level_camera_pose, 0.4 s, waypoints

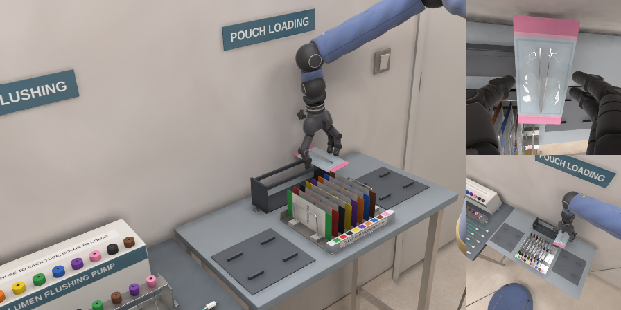R 256 748 1485, 12 99 7, 81 -13 57, 95, tips 0 -60 177, 15 58 179, -15 58 178. Base. Camera 859, -3 44 90, 100 6 0
R564687621512599507581487557095t500500500i500500500m500500500 B500500500

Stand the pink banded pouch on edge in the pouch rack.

R564687621505600503582494557093t500502500i500498500m500498500
